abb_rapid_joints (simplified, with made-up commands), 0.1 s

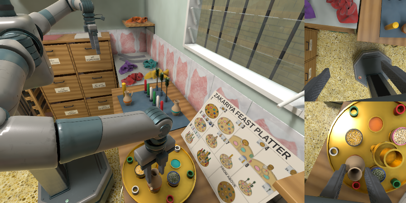R joints 94 98 -111 101 -94 73 89, 365 -685 97, 0 0 -100, 100 8 0, 47. L joints 113 47 -96 135 -71 87 -93, 415 195 325, 0 0 -100, 0 -100 0, 128. Torso joints 807. Base. Camera 204 -938 633, 42 70 -57, 86 -51 0
T_ROB_R: MoveAbsJ [94.0,98.1,-111.4,100.5,-93.9,73.0,88.6], v10, fine, tool0;
T_ROB_R: g_MoveTo 46.8;
T_ROB_L: MoveAbsJ [113.4,47.0,-96.3,135.0,-71.1,86.7,-93.4], v10, fine, tool0;
T_ROB_L: g_MoveTo 128.0;
Set_torso [806.5];
Set_base [0.0,0.0,0.0];

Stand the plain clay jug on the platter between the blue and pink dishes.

T_ROB_R: MoveAbsJ [94.4,98.5,-110.5,100.8,-93.8,74.2,88.5], v40, fine, tool0;
Set_base [0.2,0.1,0.0];
